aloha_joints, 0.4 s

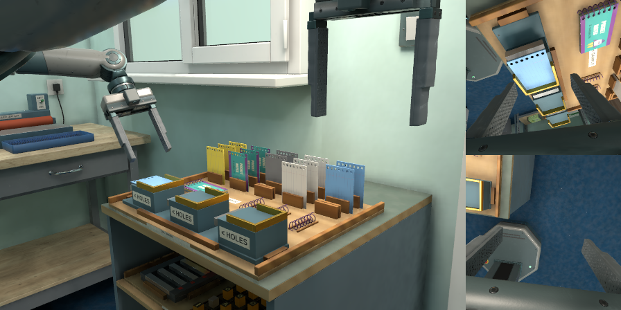R joints 120 46 -107 114 -69 87 -115, 528 -232 290, 0 0 -100, 0 -100 0, 128. L joints 88 69 -95 93 123 -70 96, 578 375 142, 1 -58 -82, 98 -14 11, 87. Torso joints 709. Base. Camera 42 -500 360, 67 71 -23, 72 -69 -3
[1.544, 1.206, -1.663, 1.623, 2.142, -1.225, 1.672, 0.68, 2.100, 0.797, -1.867, 1.990, -1.203, 1.513, -2.014, 1.00, 0.709, 0.000, 0.000, 0.000]

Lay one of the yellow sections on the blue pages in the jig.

[1.633, 1.124, -1.668, 1.740, 1.706, -1.210, 1.480, 0.68, 2.101, 0.797, -1.867, 1.991, -1.203, 1.513, -2.013, 1.00, 0.709, 0.000, 0.000, 0.000]
